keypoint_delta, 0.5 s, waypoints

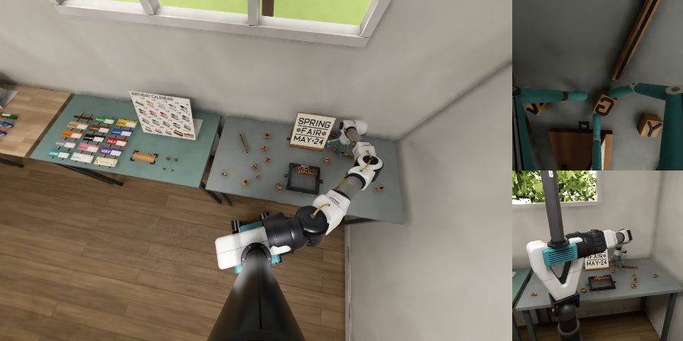R 572 1126 605, -5 100 4, -63 0 -77, 43, tips 0 -27 171, 26 13 173, -26 13 173. Base. Camera 1124, -1 93 36, 100 1 0

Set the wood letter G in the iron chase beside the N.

R497464496493500488507500514t500500500i495499499m505499499
